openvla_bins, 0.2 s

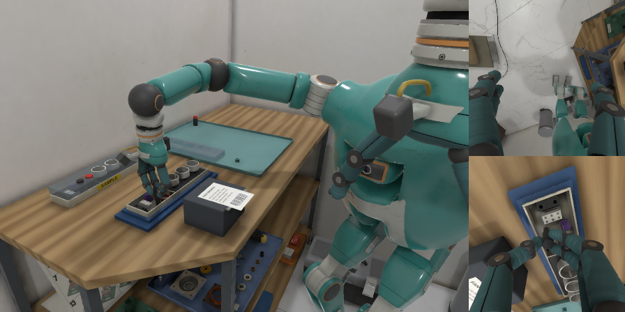R -194 86 747, -3 87 49, -72 -36 59, 7, tips 0 -13 145, 12 11 146, -12 10 146. L 160 64 284, -3 91 42, -53 -37 76, 126, tips 0 75 145, 12 -74 147, -12 -74 147. Base. Camera 462, 3 -91 -42

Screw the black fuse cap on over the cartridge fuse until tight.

128 128 128 127 199 162 0 128 128 128 128 128 128 128 128 128 128 128 128 128 128 128 255 128 128 128 128 128 128 128 128 128 128 128 128
